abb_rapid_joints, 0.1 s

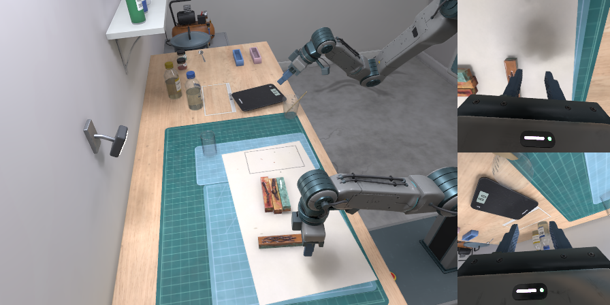R joints 14 33 120 10 -101 45, 565 -449 1092, 54 -36 -76, 61 79 6, 55. L joints 44 -3 65 -1 -108 -14, 722 204 980, 1 -1 -100, 27 96 -1, 40. Torso joints 868. Camera 960 630 1714, -10 -75 -66, -98 20 -7
T_ROB_R: MoveAbsJ [14.4,32.6,120.4,9.8,-100.7,45.1], vmax, fine, tool0;
T_ROB_R: g_MoveTo 54.9;
T_ROB_L: MoveAbsJ [44.4,-3.0,64.9,-1.4,-108.4,-14.0], vmax, fine, tool0;
T_ROB_L: g_MoveTo 39.9;
Set_torso [867.7];

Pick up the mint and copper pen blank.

T_ROB_R: MoveAbsJ [25.2,23.7,113.6,10.5,-107.9,45.1], vmax, fine, tool0;
T_ROB_R: g_MoveTo 55.6;
T_ROB_L: MoveAbsJ [44.1,-5.5,65.4,-2.4,-108.1,-25.3], vmax, fine, tool0;
T_ROB_L: g_MoveTo 38.5;
